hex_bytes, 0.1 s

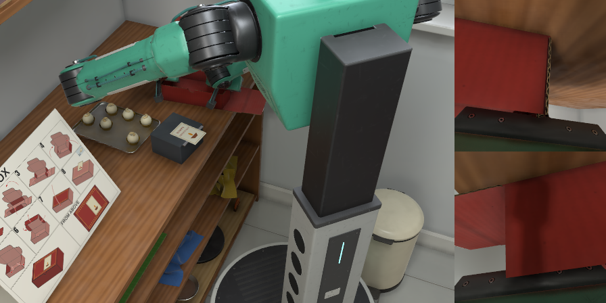R 4 1162 1530, 18 75 64, -96 -1 28, 1. L -198 1151 1575, 18 70 69, -97 -1 26, 6. Base. Camera 1999, 0 69 72, 100 1 0

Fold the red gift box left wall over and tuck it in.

800800800800800800FFF80A803800800800800F1D800800800
